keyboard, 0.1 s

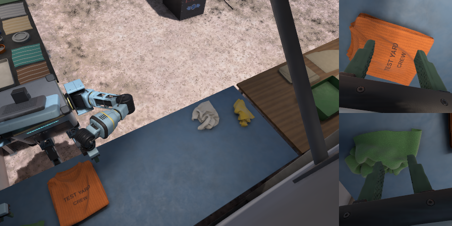R -744 1282 198, 2 100 0, 91 -2 42, 36. L -340 1178 495, 0 100 -1, 59 -1 -81, 60. Base. Camera 2323, 5 83 56, 100 -6 0

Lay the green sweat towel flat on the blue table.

R> a8 f9 s4 q6
